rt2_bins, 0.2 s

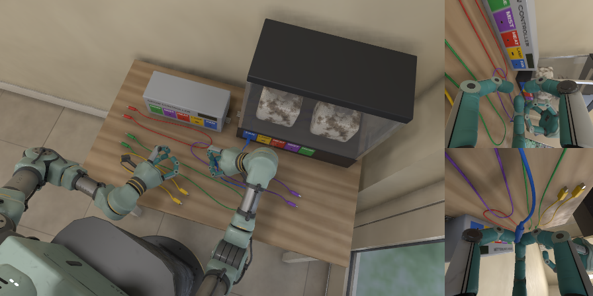R 540 6 106, -7 68 -73, -77 42 47, 7, tips 0 -15 132, 7 7 131, -7 7 130. L 473 128 128, 94 -2 -34, 33 35 88, 20, tips 0 18 133, 16 -9 132, -16 -9 132. Base. Camera 245 -186 1101, 33 17 -93, 54 -84 4

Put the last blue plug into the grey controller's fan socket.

0 131 127 137 161 177 102 255 128 128 128 128 128 128 128 128 128 119 92 129 85 109 134 217 128 128 128 128 128 128 128 128 128 128 128 128
